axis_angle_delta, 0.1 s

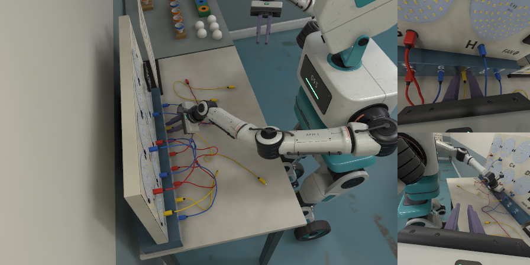R 199 -366 287, 32 79 -51, 93 -38 0, 24. L 662 -180 56, 64 -33 -69, -1 -91 42, 24. Base. Camera 597 626 1087, -5 -59 -81, -98 18 -8

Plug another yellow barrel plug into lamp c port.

right position: 2.2 5.1 -2.5; rotation: -0.34 0.14 0.93 7.9
left position: -0.9 0.1 1.2; rotation: 0.37 -0.16 0.92 0.1
base: 0.0 0.0 0.0
